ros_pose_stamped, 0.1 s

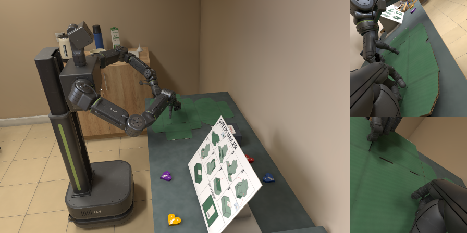R 548 -2 770, 0 -1 -100, 49 87 0, 62, tips 13 -11 102, 13 90 104, 5 37 63, -9 34 55, -18 33 51. L 454 153 771, 5 -14 -99, -34 93 -15, 31, tips 12 -9 91, 13 -69 92, 5 -37 63, -8 -33 56, -18 -33 50. Base. Camera 407 -1462 1662, 9 84 -53, 99 -12 -3
right_pose: {position: {x: 0.5485, y: -0.0015, z: 0.7701}, orientation: {x: 0.255, y: 0.967, z: -0.003, w: 0.002}}
right_gripper: {position: 0.0620}
right_thumb: {thumb_x: 0.0128, thumb_y: -0.0115, thumb_z: 0.1025}
right_index: {index_x: 0.0130, index_y: 0.0897, index_z: 0.1035}
right_middle: {middle_x: 0.0053, middle_y: 0.0366, middle_z: 0.0629}
right_ring: {ring_x: -0.0087, ring_y: 0.0335, ring_z: 0.0555}
right_little: {little_x: -0.0178, little_y: 0.0325, little_z: 0.0506}
left_pose: {position: {x: 0.4538, y: 0.1532, z: 0.7714}, orientation: {x: -0.173, y: 0.982, z: -0.073, w: 0.014}}
left_gripper: {position: 0.0311}
left_thumb: {thumb_x: 0.0123, thumb_y: -0.0091, thumb_z: 0.0908}
left_index: {index_x: 0.0130, index_y: -0.0691, index_z: 0.0917}
left_middle: {middle_x: 0.0053, middle_y: -0.0365, middle_z: 0.0625}
left_ring: {ring_x: -0.0084, ring_y: -0.0333, ring_z: 0.0557}
left_little: {little_x: -0.0181, little_y: -0.0331, little_z: 0.0504}
base: {forward: 0.0000, left: 0.0000, turn_left: 0.000}

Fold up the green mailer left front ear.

right_pose: {position: {x: 0.5483, y: -0.0013, z: 0.7579}, orientation: {x: 0.256, y: 0.967, z: -0.001, w: 0.000}}
right_gripper: {position: 0.0474}
right_thumb: {thumb_x: 0.0142, thumb_y: -0.0059, thumb_z: 0.1037}
right_index: {index_x: 0.0140, index_y: 0.0928, index_z: 0.1016}
right_middle: {middle_x: 0.0054, middle_y: 0.0365, middle_z: 0.0627}
right_ring: {ring_x: -0.0087, ring_y: 0.0333, ring_z: 0.0560}
right_little: {little_x: -0.0175, little_y: 0.0326, little_z: 0.0505}
left_pose: {position: {x: 0.4553, y: 0.1402, z: 0.7993}, orientation: {x: -0.173, y: 0.983, z: -0.055, w: 0.011}}
left_gripper: {position: 0.0307}
left_thumb: {thumb_x: 0.0133, thumb_y: -0.0098, thumb_z: 0.0908}
left_index: {index_x: 0.0130, index_y: -0.0692, index_z: 0.0917}
left_middle: {middle_x: 0.0053, middle_y: -0.0366, middle_z: 0.0632}
left_ring: {ring_x: -0.0085, ring_y: -0.0333, ring_z: 0.0556}
left_little: {little_x: -0.0179, little_y: -0.0331, little_z: 0.0505}
base: {forward: 0.0000, left: 0.0000, turn_left: 0.001}
